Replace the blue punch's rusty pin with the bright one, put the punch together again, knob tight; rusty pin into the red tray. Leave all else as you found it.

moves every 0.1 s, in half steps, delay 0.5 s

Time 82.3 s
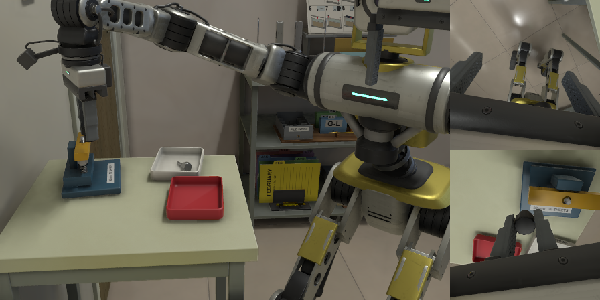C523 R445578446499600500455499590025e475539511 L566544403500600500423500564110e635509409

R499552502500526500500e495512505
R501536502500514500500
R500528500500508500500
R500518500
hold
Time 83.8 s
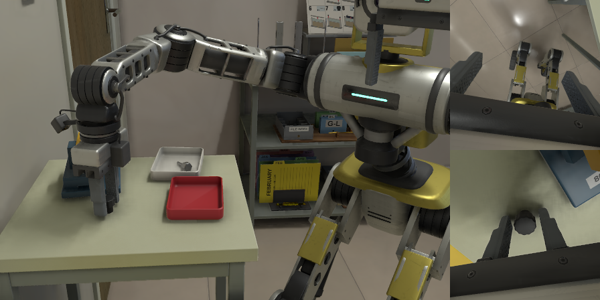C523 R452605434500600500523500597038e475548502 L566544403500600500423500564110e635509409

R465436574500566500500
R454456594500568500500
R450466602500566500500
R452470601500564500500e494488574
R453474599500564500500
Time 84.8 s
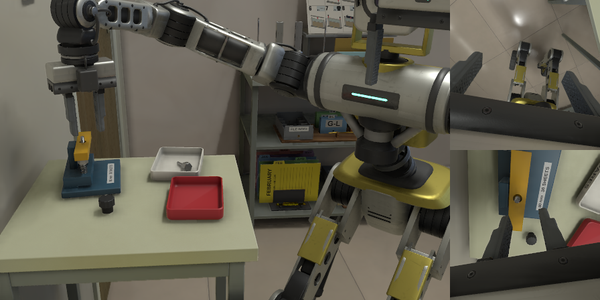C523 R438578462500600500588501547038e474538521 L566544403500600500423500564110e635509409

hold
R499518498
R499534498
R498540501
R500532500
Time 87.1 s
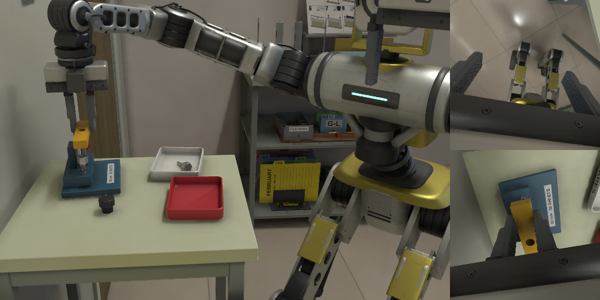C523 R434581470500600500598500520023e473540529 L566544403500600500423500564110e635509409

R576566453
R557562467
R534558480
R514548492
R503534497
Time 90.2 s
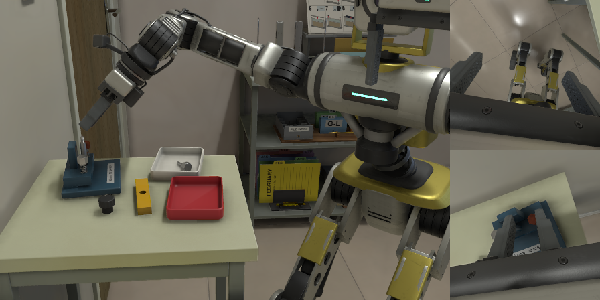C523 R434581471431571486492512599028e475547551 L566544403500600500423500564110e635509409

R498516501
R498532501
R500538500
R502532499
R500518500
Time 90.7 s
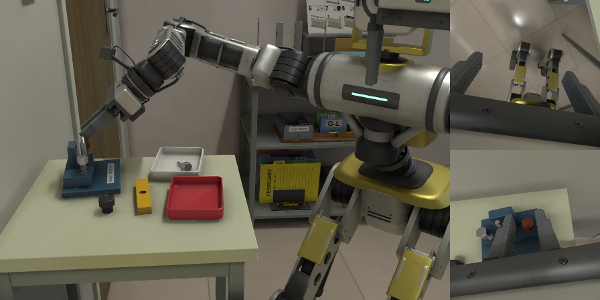C523 R433584472424564484480500598028e475551552 L566544403500600500423500564110e635509409

R500506500
hold
R500500500500500500484
hold
hold
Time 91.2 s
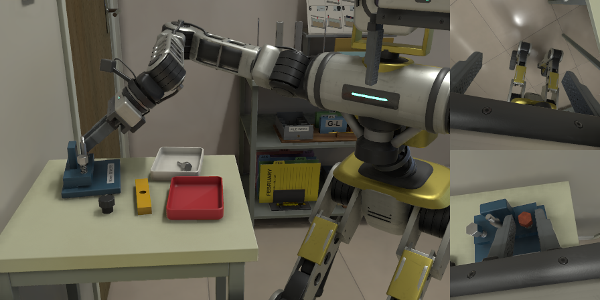C523 R433591472424564485480500598028e474553552 L566544403500600500423500564110e635509409

hold
hold
hold
R500482500
R500464500
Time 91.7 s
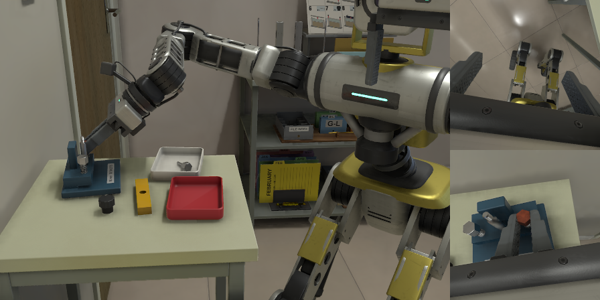C523 R433592472424564485480500598016e474553552 L566544403500600500423500564110e635509409

R502444499498500501500
R502436499496502499500
R504438499493504491500
R508450498491506477500
R531460485482514459500e503466482
R560478470475522443500
R583508456476526436500
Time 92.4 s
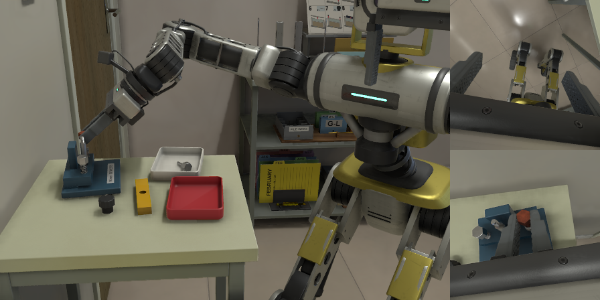C523 R433584471425564484480501598016e475552552 L566544403500600500423500564110e635509409

R597538447480526437500
R603550444483526440500
R604550443487526441500e493494460
R605550445489528441500
R603550446493528440500
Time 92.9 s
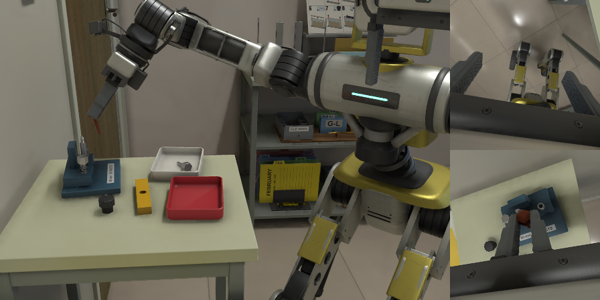C523 R442574467449584481497520598016e475545549 L566544403500600500423500564110e635509409

R601548446495528439500
R597548447498528440500
R574550460500524450500e492522471
R545550477503518460500e493524481
R522544490501510475500e494522493
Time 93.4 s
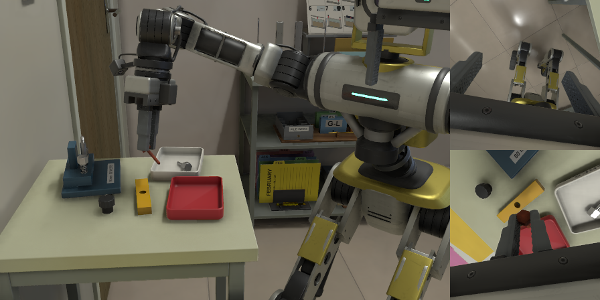C523 R470587452495597477535524591016e473543538 L566544403500600500423500564110e635509409

R508534498499504490500
R501518502
hold
hold
hold
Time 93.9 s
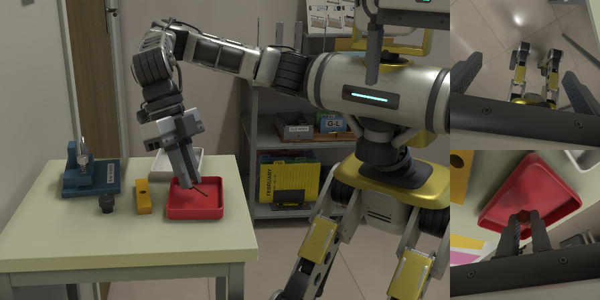C523 R489600442533591474559501580016e471548529 L566544403500600500423500564110e635509409

R500500500500500500513
hold
hold
hold
R498486501505502503500
R497462503510504507500
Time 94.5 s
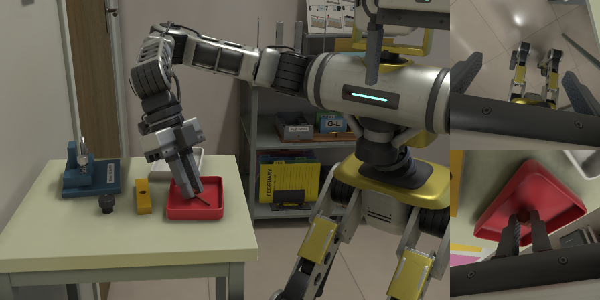C523 R490603442535590474560500580016e470550529 L566544403500600500423500564110e635509409

R495456520524508518500
R490474551545514533500
R485490577559520546500
R482496590560522551500e525440470
R481496595559522554500e527444470
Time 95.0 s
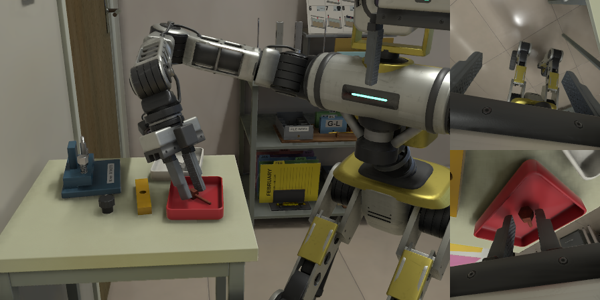C523 R490602442534591475561499580029e470550528 L566544403500600500423500564110e635509409

R483496594555522555500e526454468
R486496581547518549500e522466469
R488494560534512538500
R493496535522506525500
R498498515
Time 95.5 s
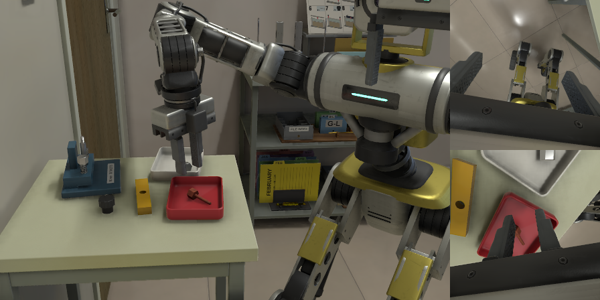C523 R486596457502599511573491568029e475537522 L566544403500600500423500564110e635509409

hold
hold
R500502500
hold
hold
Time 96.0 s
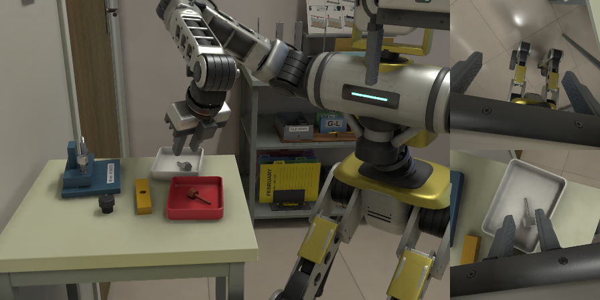C523 R483594475469583547584500555029e480528515 L566544403500600500423500564110e635509409

R500502500
hold
R500502500500502500500
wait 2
R500520500500502500495
R500538500500504500500
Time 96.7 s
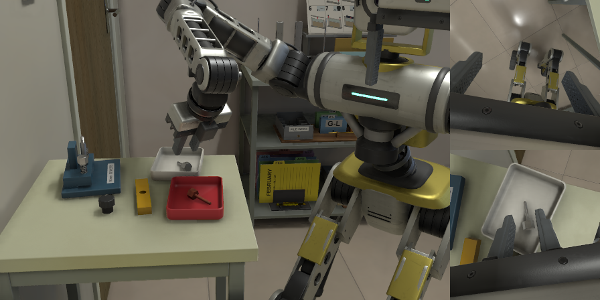C523 R483594475469582548584500555029e480528515 L566544403500600500423500564110e635509409

R500544500
R500536500
R500522500
hold
hold
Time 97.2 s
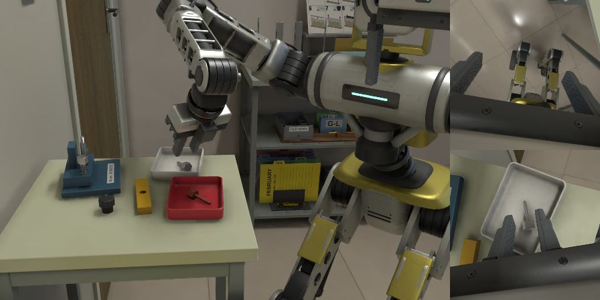C523 R483596475469582548584500554029e479529515 L566544403500600500423500564110e635509409

hold
hold
hold
R500498500
hold
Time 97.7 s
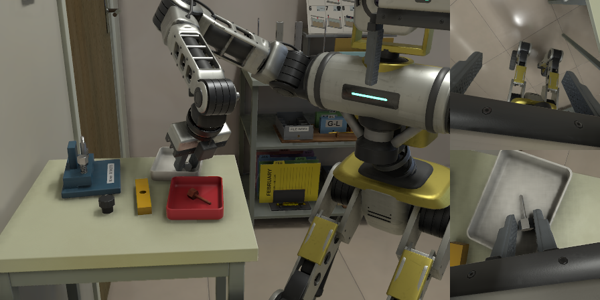C523 R483604475470582549585500553024e478532512 L566544403500600500423500564110e635509409

R500498500
hold
hold
R500500500500500500489
hold
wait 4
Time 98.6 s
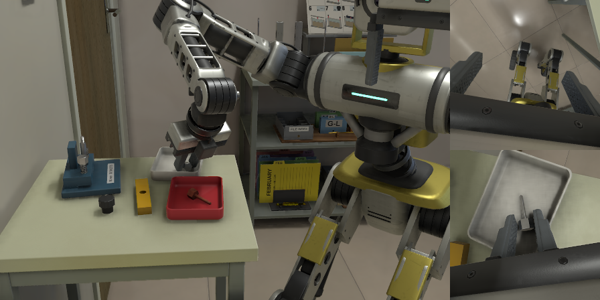C523 R483603475470582549585500553022e478532513 L566544403500600500423500564110e635509409

R500476500498500501500
R496454499491502498500
R470448496469506492500
R440454494446510484500e487514622
R415458495434512479500
R402460493432512480500
R398462492431514478500
R396460494431514476500
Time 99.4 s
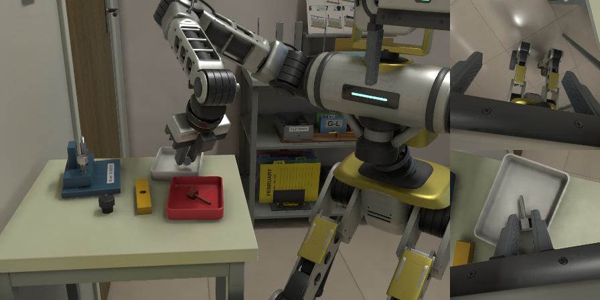C523 R483599475470584546585501552018e478531516 L566544403500600500423500564110e635509409

R396458494432514474500
R400458493434512471500
R411466494435512471500
R424480497442510471500
R453506497459508479500
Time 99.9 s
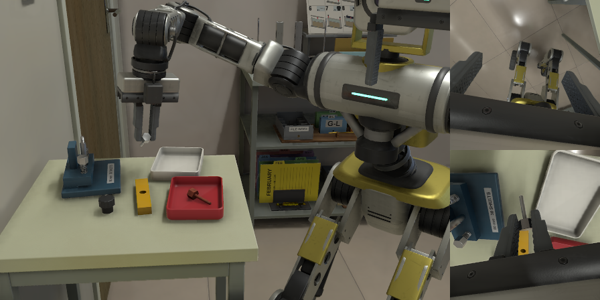C523 R461587473490599494592511538018e476542548 L566544403500600500423500564110e635509409

R484526496476504488500
R499522498
hold
R502500499500500500500
R502500499
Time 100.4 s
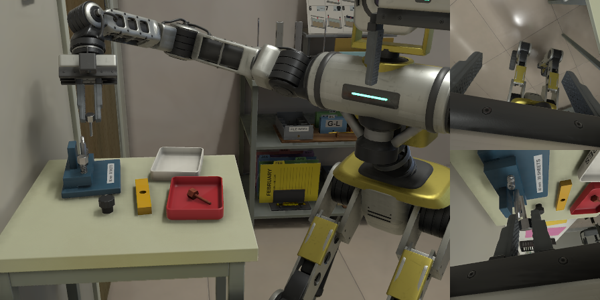C523 R436578472512578438597503522018e476554557 L566544403500600500423500564110e635509409

R502502499
R502506499496500499500
R501512502493500498500
R501516502493500498500
R500518500
R500520500
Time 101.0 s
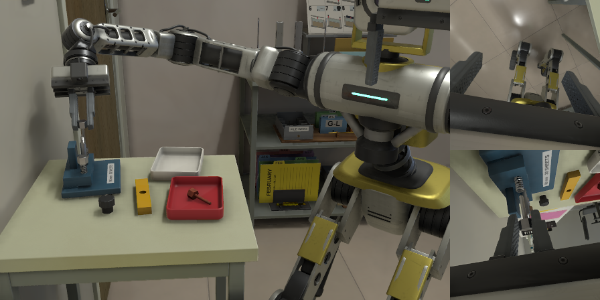C523 R434582472514570430598500520018e476558559 L566544403500600500423500564110e635509409

R500520500
R500520500
R500520500
R500522500
R500522500
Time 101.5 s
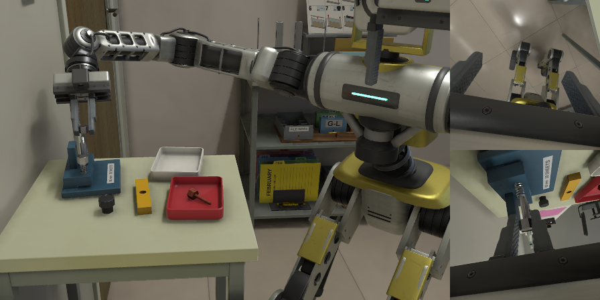C523 R434585472515567427598500520018e477560561 L566544403500600500423500564110e635509409

hold
R500504500
hold
hold
R500500500499500498511
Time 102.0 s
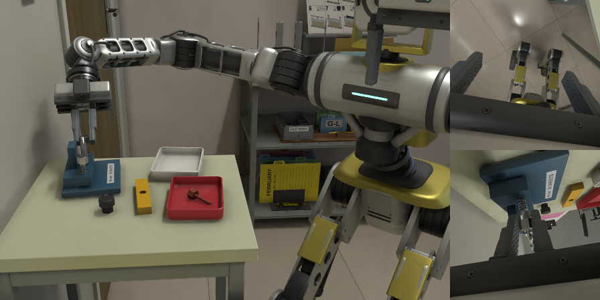C523 R434590472515567427598500520018e477561562 L566544403500600500423500564110e635509409

hold
hold
hold
R502496499
R500478500501500502500
R500458500504500501509
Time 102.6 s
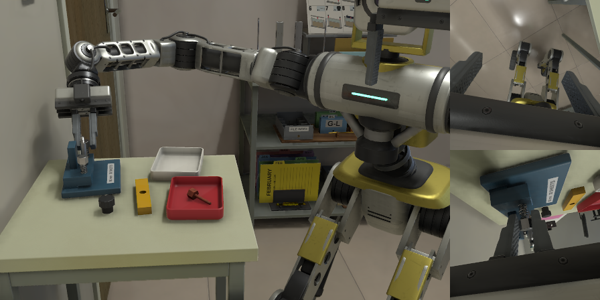C523 R434592472516566427598499520018e477561562 L566544403500600500423500564110e635509409

R502440499513500502500e495470483
R508432498524500506500
R536450479536500509500
R567480456544500510500
R583502441546500510500
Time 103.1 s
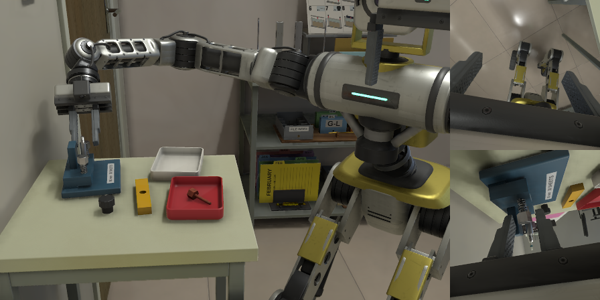C523 R434589472515567427598499520038e477561562 L566544403500600500423500564110e635509409

R587516440544500508500e494444435
R585526442541500507500e499440425
R580532446540500507500e503442414
R561554460542500509500
R540576478540500509500
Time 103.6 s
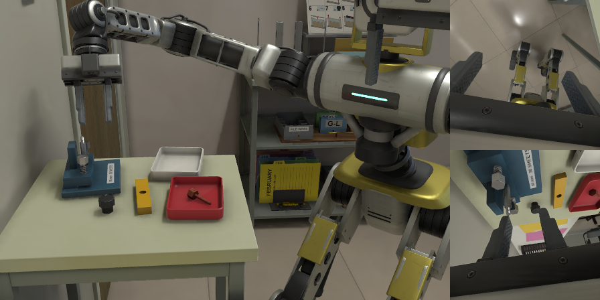C523 R444578466510586450598500520038e475550554 L566544403500600500423500564110e635509409

R517572495531500506500
R504550501520500503500
R499526502509500502500
hold
hold
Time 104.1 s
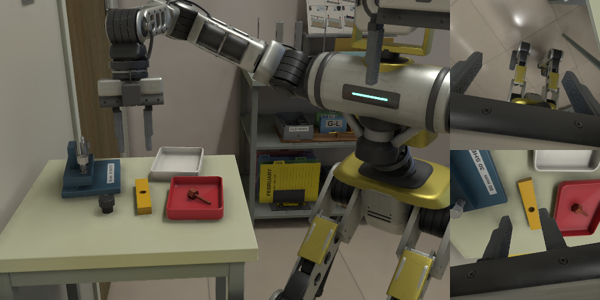C523 R463588452502599487598500520038e475536533 L566544403500600500423500564110e635509409

hold
R500518500500500500497
R500536500
R498542501
R498534501
R500520500
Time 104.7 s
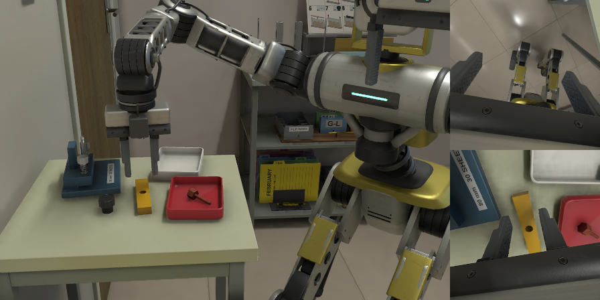C523 R465597452500600500598500520038e475536524 L566544403500600500423500564110e635509409

hold
hold
R500500500500500500483
hold
hold
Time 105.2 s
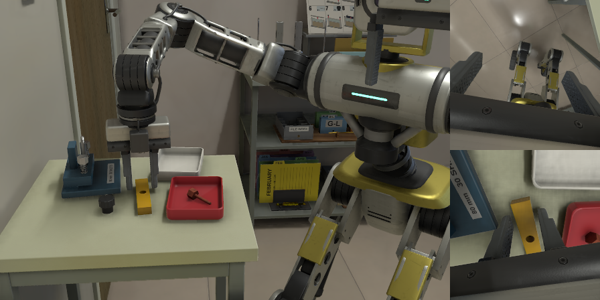C523 R464605452500600500598500520035e474539523 L566544403500600500423500564110e635509409

hold
hold
hold
R500476500
R499450502
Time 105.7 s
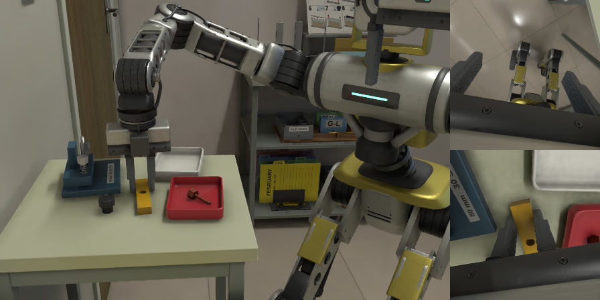C523 R464606452500600500598500520023e473539523 L566544403500600500423500564110e635509409

R488426508
R471416516
R447422532
R427436544
R417448551
R414452549500498500500
R416460549
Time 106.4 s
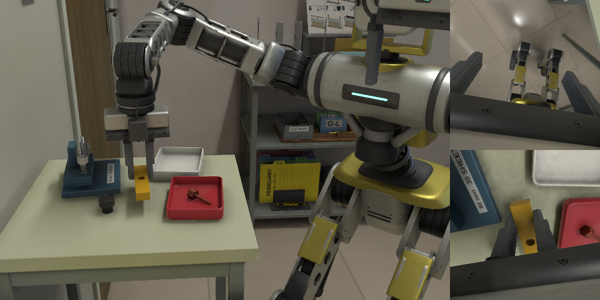C523 R463597453500600500598500520023e474537524 L566544403500600500423500564110e635509409

R425474544
R454502528e500502500
R482526509
R498522501
hold
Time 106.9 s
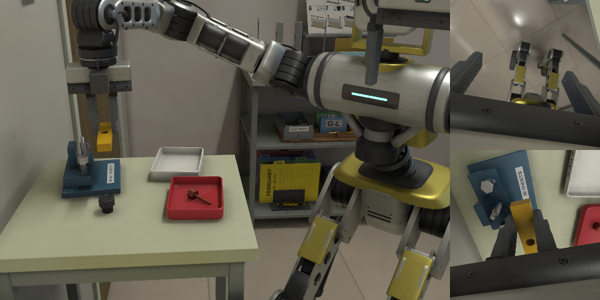C523 R444580464500600500598500520023e475536529 L566544403500600500423500564110e635509409

R500500500
hold
R500502500
R502510499
R501522498
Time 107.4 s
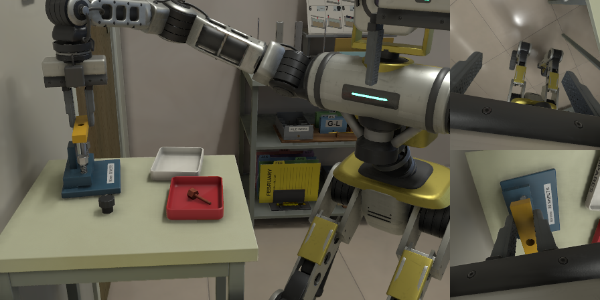C523 R434580471500600500598500521023e474537529 L566544403500600500423500564110e635509409

R499526498
R500526500
R500524500
R500522500
hold
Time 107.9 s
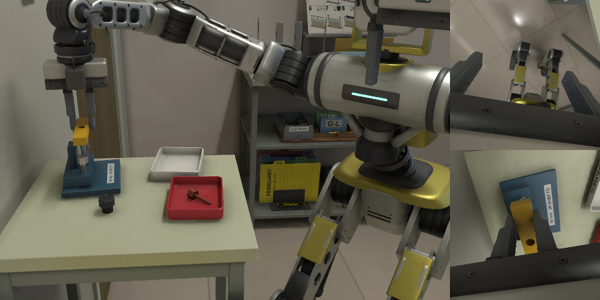C523 R434582470500600500598500521023e474537529 L566544403500600500423500564110e635509409

hold
R500500500
hold
R500500500500500500516
hold
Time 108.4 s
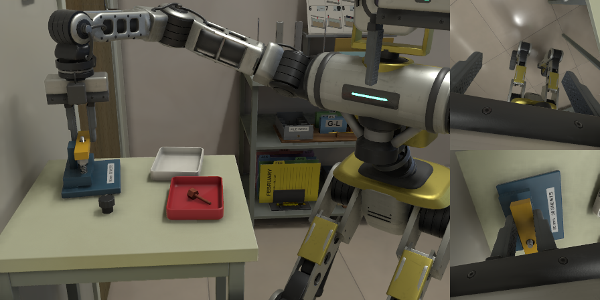C523 R434588470500600500598500521023e473540530 L566544403500600500423500564110e635509409

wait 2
R500496500
R500476500500496500500
R503456495498488501500
R516454468500470500500
R531466439500450500500
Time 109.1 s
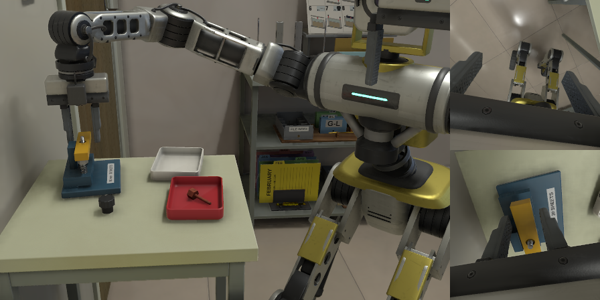C523 R434588470500600500598500521039e473540530 L566544403500600500423500564110e635509409

R542492415500442500500
R545512404500446500500e511492428
R548524399500448500500
R547526401500446500500
R542540415500446500500
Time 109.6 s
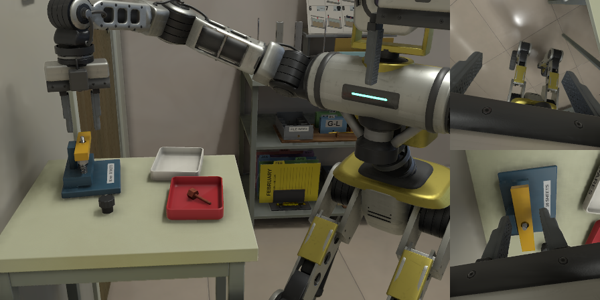C523 R436580466500600500593500536039e474538528 L566544403500600500423500564110e635509409

R533554432500448500500
R518554462498458501500
R507544488498472501500
R500526500
hold
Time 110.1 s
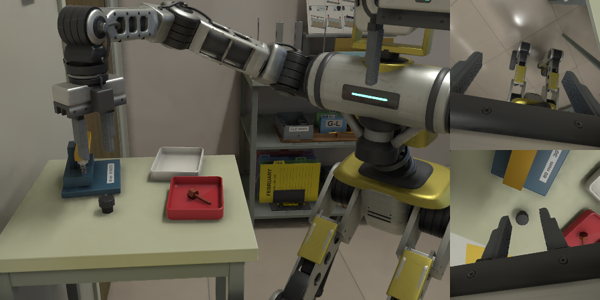C523 R449584440500600500563500578039e477537508 L566544403500600500423500564110e635509409

R498500501500500500500
hold
hold
R501522502
R501540502
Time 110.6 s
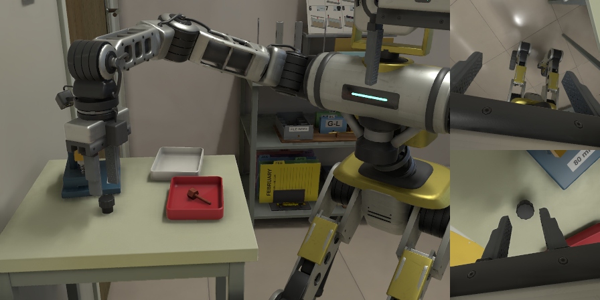C523 R452595433500600500540500592039e477542501 L566544403500600500423500564110e635509409

R501546502
R500538500
R500524500
hold
hold
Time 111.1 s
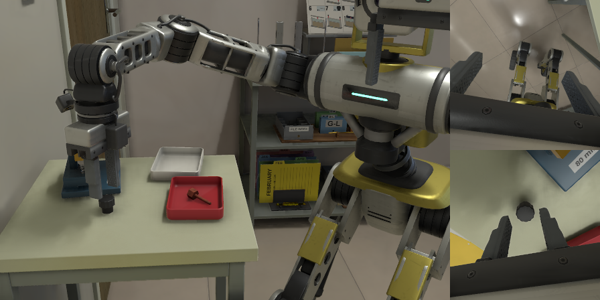C523 R452598434500600500540500592039e476543502 L566544403500600500423500564110e635509409

R500500500500500500479
hold
hold
hold
hold
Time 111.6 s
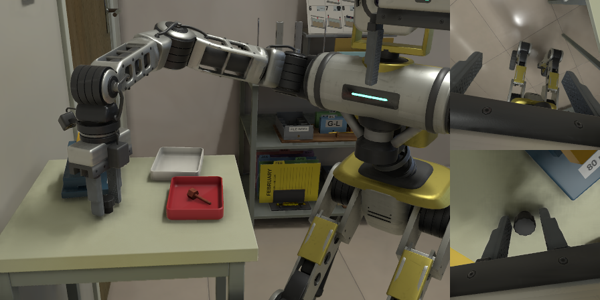C523 R452605434500600500540500592039e475546502 L566544403500600500423500564110e635509409

hold
R500476500500494500500
R500448500500484500500
R499418502500468500500e513466496
R495404510500454500500e514462498
R481408535500446500500e507468517
R466426562500442500500e496478538
R453446584502444499500e491484557
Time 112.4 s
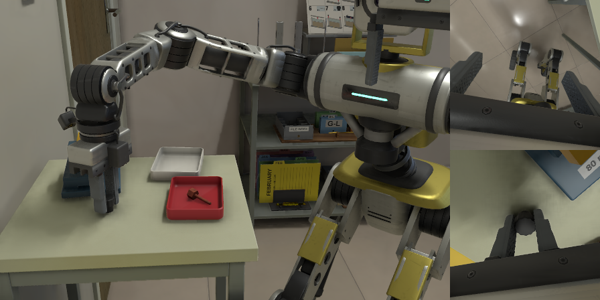C523 R452603434500600500538500592025e475546502 L566544403500600500423500564110e635509409

R449462591502446499500e487494562
R447476592500446500500e487502562
R451488585500448500500
R471510552500462500500
R491528519502478501500
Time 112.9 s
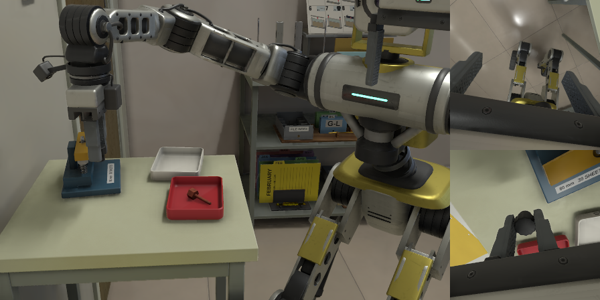C523 R448581441500600499497501600025e477538506 L566544403500600500423500564110e635509409

R499526502502490501500
hold
hold
hold
R499502498500478500500
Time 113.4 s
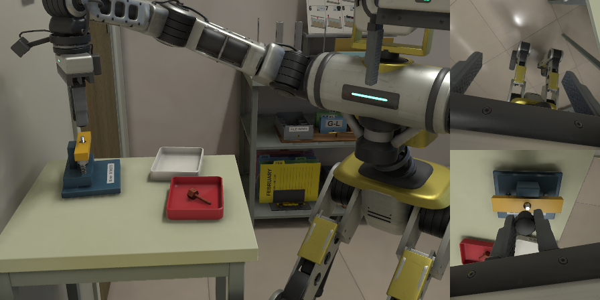C523 R436576462501600499454501589025e474538521 L566544403500600500423500564110e635509409

R499504498500458500500
R499508498500452500500
R500512500500460500500
R500516500500476500500
R500516500
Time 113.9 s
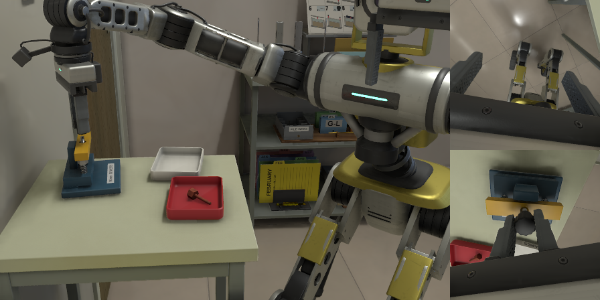C523 R436579463500600500450500586025e473540522 L566544403500600500423500564110e635509409

R502510499500498500500
hold
hold
R502502499500544500500
R502502499500588500500
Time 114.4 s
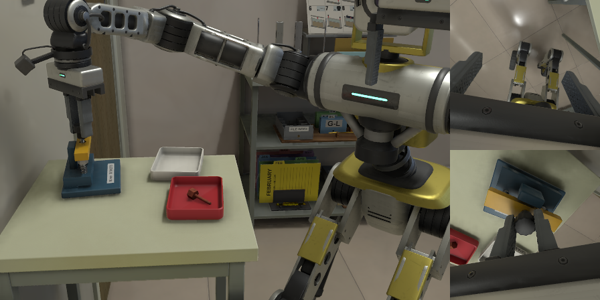C523 R435582462500600500423500564025e473542522 L566544403500600500423500564110e635509409

R502502499500608500500e504488501
R502502499500610500500
R502502499499608498500
R502502499499608498500
R502502499500610500500
